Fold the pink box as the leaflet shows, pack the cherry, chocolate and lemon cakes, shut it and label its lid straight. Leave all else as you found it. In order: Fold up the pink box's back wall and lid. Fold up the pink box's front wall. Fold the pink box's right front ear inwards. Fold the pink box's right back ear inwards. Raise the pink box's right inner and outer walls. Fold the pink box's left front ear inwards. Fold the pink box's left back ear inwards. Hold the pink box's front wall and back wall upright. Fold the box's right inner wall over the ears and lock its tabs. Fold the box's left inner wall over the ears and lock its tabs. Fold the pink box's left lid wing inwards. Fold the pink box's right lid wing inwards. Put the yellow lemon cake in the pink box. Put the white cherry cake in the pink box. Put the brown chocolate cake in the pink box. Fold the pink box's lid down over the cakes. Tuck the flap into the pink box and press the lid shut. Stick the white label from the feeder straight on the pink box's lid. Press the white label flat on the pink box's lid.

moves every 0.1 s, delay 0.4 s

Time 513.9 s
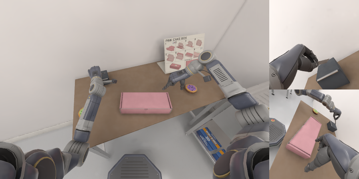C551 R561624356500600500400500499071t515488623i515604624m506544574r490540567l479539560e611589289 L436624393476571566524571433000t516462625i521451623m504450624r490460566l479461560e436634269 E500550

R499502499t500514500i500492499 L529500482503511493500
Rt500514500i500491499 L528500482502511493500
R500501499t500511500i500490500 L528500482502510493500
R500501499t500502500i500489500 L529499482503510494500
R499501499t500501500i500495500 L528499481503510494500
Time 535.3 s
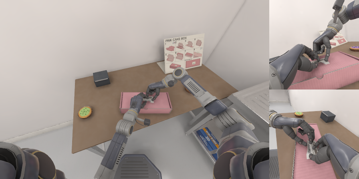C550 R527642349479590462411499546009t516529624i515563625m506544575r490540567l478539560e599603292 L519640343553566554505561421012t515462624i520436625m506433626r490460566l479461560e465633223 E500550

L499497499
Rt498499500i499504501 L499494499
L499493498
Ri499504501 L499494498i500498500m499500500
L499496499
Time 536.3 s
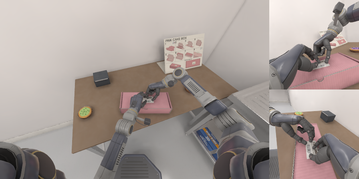C550 R527642349479590462411499546009t516530624i515564625m506544575r490540567l478539560e599603292 L518637343553566554505561421013t515462624i520435625m505433626r490460566l479461560e465633223 E500550

R497493497502496499500 L476480488499501502500
R494493496504491499500t501500500i500502500 L471481489498504508500
R492496495505487498500i500497499 L470487492497506513500
R491499495506486498500e495492511 L471491495497507514500
R492499495506486499500t501500500i500497499 L473492496497508514500
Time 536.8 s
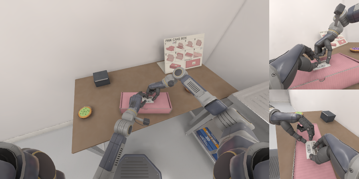C551 R527641349480590461411500546011t513529624i515566626m506544575r490540567l478539560e599602292 L516635342553566554505561421014t515462624i521433625m504432625r490460566l479461560e464633222 E500550

R493499495506485499500 L475492496496508515500
R493499495506485499500 L474493495496508515500
R492499494506486498500 L473494495497508515500
R493500494506487498500 L474493496497507515500
R495504496504491499500 L474493496496507514500
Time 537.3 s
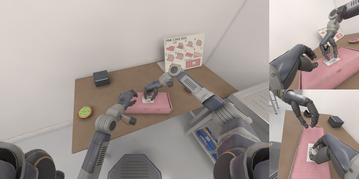C551 R524640347491594467403499524010t514529624i515565626m506544575r490540567l478539560e597599297 L500628337542579545483556419014t515461624i521433625m504432626r490460566l479461560e454636226 E500550

R498508499 L474494496496507514500
R500506499 L475494496496508515500
L475494496496508515500
R500498499 L475494496497507515500
R500495500 L476495496497507514500
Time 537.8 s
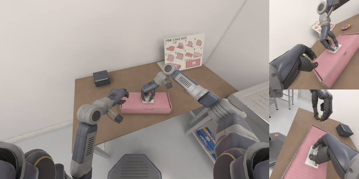C551 R521641345500597476400500500010t515529624i515564625m506544575r490540567l478539560e594598300 L485625335524591534458542420014t515461624i521433625m504432626r490460566l479461560e449638239 E500550

R500495507e498493505 L485497497498504508500
R500498512
R500502508
R500506502
hold
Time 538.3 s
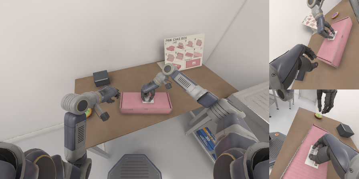C551 R521641345500597476400500499010t515529624i515564625m506544575r490540567l478539560e594598300 L471622333502596527437522425014t515461624i521433625m504432626r490460566l479461560e441638255 E500550

hold
R500498499
R500495500
R500495507
R500498512
